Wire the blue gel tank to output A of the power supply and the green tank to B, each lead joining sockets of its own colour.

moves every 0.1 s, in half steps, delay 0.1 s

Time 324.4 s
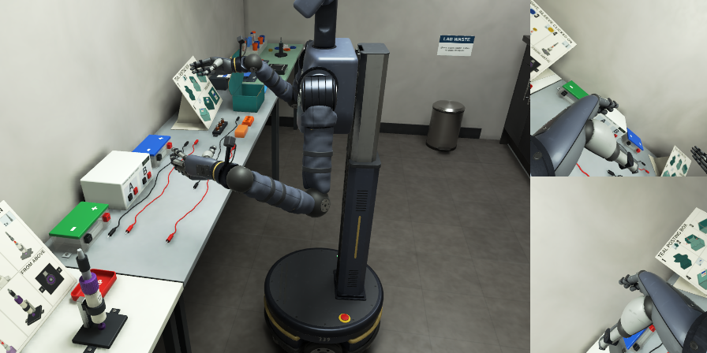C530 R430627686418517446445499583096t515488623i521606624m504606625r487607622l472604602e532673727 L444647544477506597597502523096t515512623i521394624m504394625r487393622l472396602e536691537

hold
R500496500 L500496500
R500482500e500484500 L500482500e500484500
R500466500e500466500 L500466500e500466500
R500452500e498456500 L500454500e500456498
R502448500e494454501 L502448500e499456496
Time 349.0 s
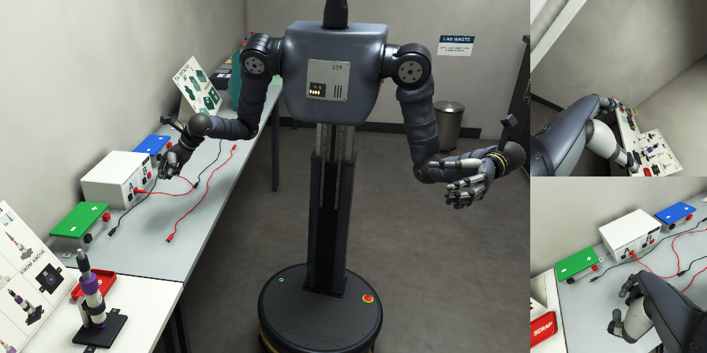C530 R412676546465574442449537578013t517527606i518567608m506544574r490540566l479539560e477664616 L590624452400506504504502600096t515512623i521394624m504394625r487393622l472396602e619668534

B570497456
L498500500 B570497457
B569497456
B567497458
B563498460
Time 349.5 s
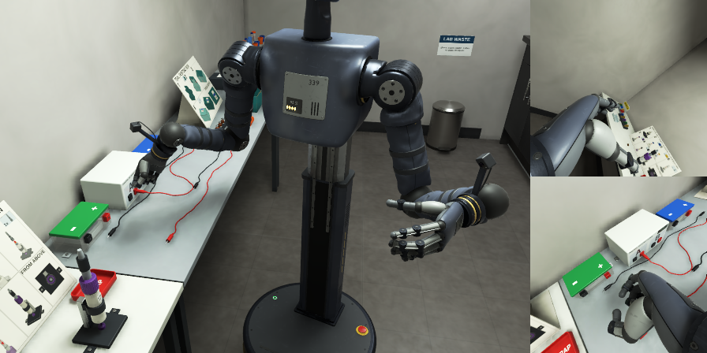C530 R394676537457574448462537585013t517527606i518567608m506544574r490540566l479539560e470664598 L556624417402506519519502598096t515512623i521394624m504394625r487393622l472396602e599668498

B558498463
B552498467
B545498471
B537499477
B528499484
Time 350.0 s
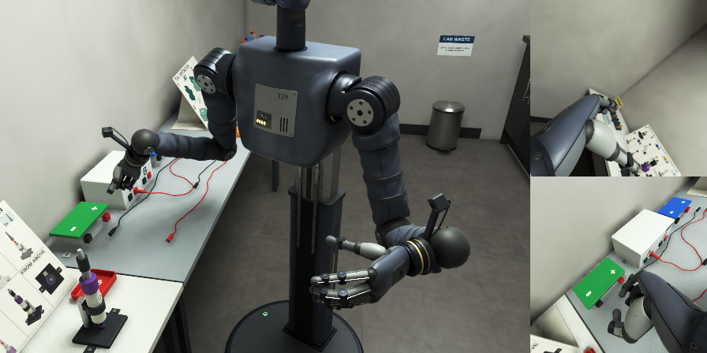C530 R376677530450574455474536589013t517527606i518567608m506544574r490540566l479539560e460664579 L519624388406506533533502594096t515512623i521394624m504394625r487393622l472396602e572668461

R502498502 L505498505 B519499489
B509499494
R504498503 B502500493
B499500482
B499500465
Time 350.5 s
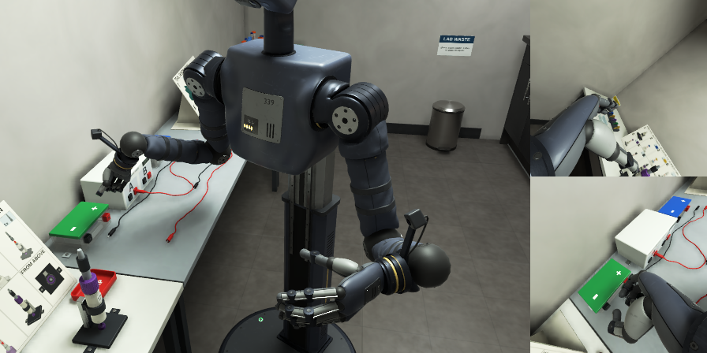C530 R372677529449574457477536590013t517527606i518567608m506544574r490540566l479539560e458664576 L511624383407506535535502593096t515512623i521394624m504394625r487393622l472396602e568668456

R498502502 L496500499 B500500451
B500500440
R498502502 L496500499 B500500432
B500500428
R504498503 L500498502 B500500428
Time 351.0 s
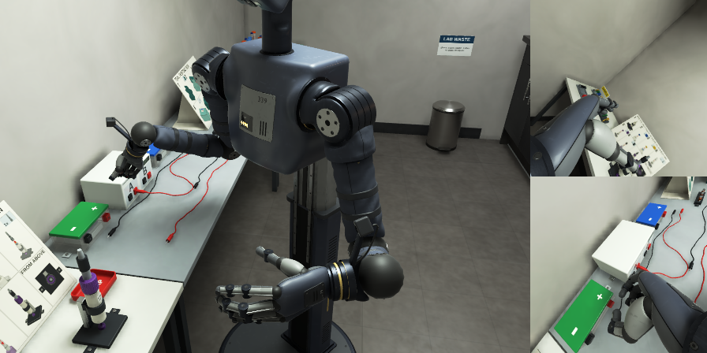C530 R377677559441574468496536593013t517527606i518567608m506544574r490540566l479539560e473664588 L482624387416506554554502584096t515512623i521394624m504394625r487393622l472396602e551668445

B500500431
R500500500 L500500500 B500500438
B500500448
B500500461
R500500498 B500500475
